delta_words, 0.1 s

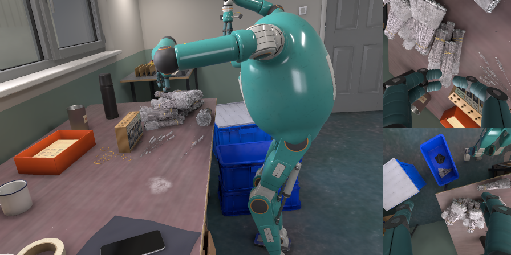R 209 132 1800, 0 100 0, -33 0 -95, 126, tips 0 -75 146, 12 74 147, -12 74 147. L -165 313 1406, -23 91 35, 33 42 -85, 18, tips 0 18 130, 12 -17 131, -12 -17 131. Base. Camera 1273, -3 35 94, 100 8 0

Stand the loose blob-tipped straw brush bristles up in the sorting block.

R right 0 L right 6 down 23 near 36 tipnear 5 ccw 12 tipright 8 open 1t500501500i500500500m500500500 B500500500
